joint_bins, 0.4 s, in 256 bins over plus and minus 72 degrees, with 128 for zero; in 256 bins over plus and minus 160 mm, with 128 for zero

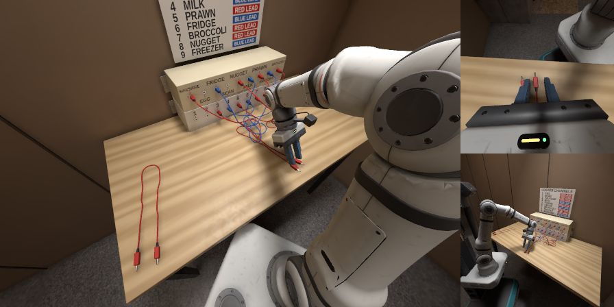R joints -32 12 114 -19 85 153, 383 117 54, -23 -52 -82, -91 41 0, 29. Torso joints 286. Base. Head 26 52. Camera -8 183 491, 56 27 -78, 43 -90 0

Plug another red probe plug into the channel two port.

128 131 132 128 121 131 66 128 128 128 128 128 128
